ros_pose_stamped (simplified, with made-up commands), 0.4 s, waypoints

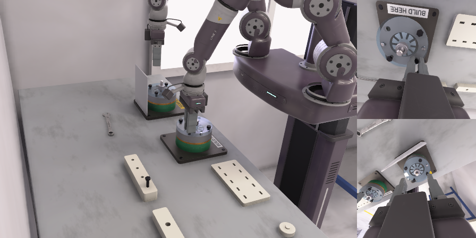R 348 -379 1053, 0 0 -100, -33 -94 0, 56. L 364 -36 948, 0 0 -100, 9 100 0, 12. Base. Camera 844 872 1527, -38 -79 -47, -91 41 6
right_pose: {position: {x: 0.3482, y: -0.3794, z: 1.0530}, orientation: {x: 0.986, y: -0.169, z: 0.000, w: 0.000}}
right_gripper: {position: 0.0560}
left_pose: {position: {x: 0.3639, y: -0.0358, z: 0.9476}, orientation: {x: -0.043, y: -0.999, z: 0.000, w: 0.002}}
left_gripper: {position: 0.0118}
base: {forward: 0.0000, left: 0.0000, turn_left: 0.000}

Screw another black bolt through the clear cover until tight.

right_pose: {position: {x: 0.3483, y: -0.3794, z: 1.0529}, orientation: {x: 0.986, y: -0.169, z: 0.000, w: 0.000}}
left_pose: {position: {x: 0.3640, y: -0.0362, z: 0.9478}, orientation: {x: -0.017, y: -1.000, z: -0.001, w: 0.002}}
left_gripper: {position: 0.0000}
base: {forward: 0.0002, left: -0.0002, turn_left: 0.000}
